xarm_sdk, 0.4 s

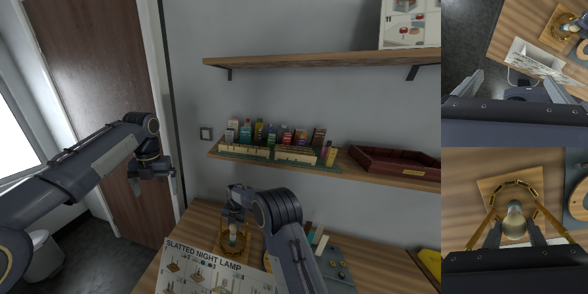R 574 -97 918, 0 0 -100, -45 -90 0, 43. L 457 186 1260, 0 0 -100, 0 -100 0, 110. Base. Camera 66 -5 1592, 91 -5 -41, -5 -100 0
right.set_servo_cartesian([573.9, -96.9, 918.5, -179.9, -0.2, -26.5])
right.set_gripper_position(336)
left.set_servo_cartesian([456.9, 185.8, 1260.2, -180.0, 0.1, 0.0])
left.set_gripper_position(850)
base.move(0.0, 0.0, 0.0)

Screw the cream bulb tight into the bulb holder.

right.set_servo_cartesian([573.0, -95.6, 918.7, -179.9, -0.2, -44.3])
right.set_gripper_position(298)
left.set_servo_cartesian([456.8, 185.9, 1260.1, -180.0, 0.1, 0.0])
